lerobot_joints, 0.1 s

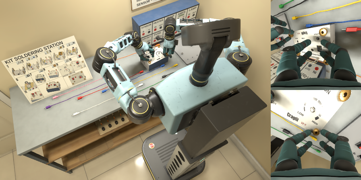R joints 84 42 -89 97 86 -92 106, 474 -177 89, -6 -5 -100, 63 -78 0, 23, tips 18 -19 131, 19 20 131, -19 18 131, -19 -18 131. L joints 100 13 -119 73 -44 49 122, 519 -49 93, -6 -49 -87, 10 86 -50, 23, tips 19 20 131, 19 -20 131, -19 -19 131, -19 20 131. Torso joints 662. Base. Camera -211 353 963, 51 -20 -84, -43 -90 -5
{"right_j1.pos": 83.6, "right_j2.pos": 41.9, "right_j3.pos": -89.1, "right_j4.pos": 97.0, "right_j5.pos": 86.1, "right_j6.pos": -91.8, "right_j7.pos": 106.2, "right_grip.pos": 20, "right_thumb_x.pos": 18.3, "right_thumb_y.pos": -19.3, "right_thumb_z.pos": 131.1, "right_index_x.pos": 18.6, "right_index_y.pos": 19.5, "right_index_z.pos": 131.2, "right_middle_x.pos": -18.6, "right_middle_y.pos": 18.0, "right_middle_z.pos": 131.0, "right_ring_x.pos": -18.6, "right_ring_y.pos": -18.3, "right_ring_z.pos": 130.8, "left_j1.pos": 100.5, "left_j2.pos": 13.2, "left_j3.pos": -118.7, "left_j4.pos": 72.7, "left_j5.pos": -44.5, "left_j6.pos": 49.4, "left_j7.pos": 122.3, "left_grip.pos": 21, "left_thumb_x.pos": 18.6, "left_thumb_y.pos": 19.7, "left_thumb_z.pos": 131.1, "left_index_x.pos": 18.6, "left_index_y.pos": -20.0, "left_index_z.pos": 131.0, "left_middle_x.pos": -18.6, "left_middle_y.pos": -19.0, "left_middle_z.pos": 130.7, "left_ring_x.pos": -18.6, "left_ring_y.pos": 19.6, "left_ring_z.pos": 131.0, "t1.pos": 662.0, "forward.pos": 0.0, "left.pos": 0.0, "turn_left.pos": 0.0}

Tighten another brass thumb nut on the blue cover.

{"right_j1.pos": 84.4, "right_j2.pos": 41.7, "right_j3.pos": -90.0, "right_j4.pos": 96.7, "right_j5.pos": 83.6, "right_j6.pos": -91.3, "right_j7.pos": 68.5, "right_grip.pos": 19, "right_thumb_x.pos": 18.3, "right_thumb_y.pos": -19.1, "right_thumb_z.pos": 131.1, "right_index_x.pos": 18.6, "right_index_y.pos": 18.9, "right_index_z.pos": 131.0, "right_middle_x.pos": -18.6, "right_middle_y.pos": 18.4, "right_middle_z.pos": 131.0, "right_ring_x.pos": -18.6, "right_ring_y.pos": -18.2, "right_ring_z.pos": 130.8, "left_j1.pos": 99.1, "left_j2.pos": 13.0, "left_j3.pos": -119.0, "left_j4.pos": 72.3, "left_j5.pos": -44.8, "left_j6.pos": 48.6, "left_j7.pos": 121.5, "left_grip.pos": 36, "left_thumb_x.pos": 18.7, "left_thumb_y.pos": 37.3, "left_thumb_z.pos": 134.1, "left_index_x.pos": 18.6, "left_index_y.pos": -20.0, "left_index_z.pos": 131.1, "left_middle_x.pos": -18.6, "left_middle_y.pos": -19.2, "left_middle_z.pos": 130.7, "left_ring_x.pos": -18.6, "left_ring_y.pos": 35.7, "left_ring_z.pos": 134.1, "t1.pos": 660.4, "forward.pos": 0.0, "left.pos": 0.1, "turn_left.pos": 0.0}
